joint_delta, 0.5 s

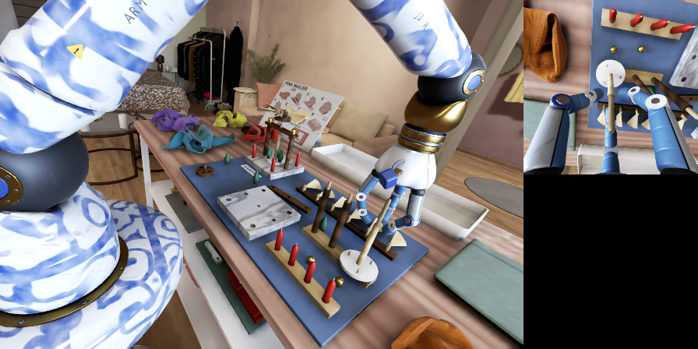R joints 20 33 0 85 0 62 -91, 544 -175 156, 0 1 -100, 33 94 1, 26, tips 0 -21 146, 18 11 147, -18 11 147. Torso joints 527. Base. Camera 129 -324 408, 54 70 -47, 82 -55 14

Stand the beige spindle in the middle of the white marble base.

R500513501515499470501499t500501500i498499500m502499500
